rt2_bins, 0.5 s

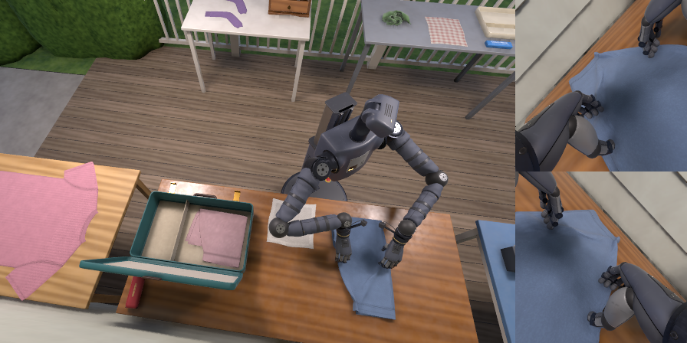R 431 -252 22, 3 -1 -100, 93 -38 3, 58, tips 15 10 124, 21 83 125, 4 83 125, -12 84 122, -28 86 109. L 553 -86 23, 2 -2 -100, -63 78 -3, 58, tips 15 -10 124, 21 -83 125, 4 -84 125, -12 -84 122, -27 -86 109. Base. Camera 441 -757 1392, -41 23 -88, 49 87 0

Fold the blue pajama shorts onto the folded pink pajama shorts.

0 128 128 124 128 128 128 100 128 128 129 128 128 128 128 128 128 128 128 128 128 128 128 128 128 124 128 128 128 101 128 128 128 128 128 128 128 128 128 128 128 128 128 128 128 128 128 128
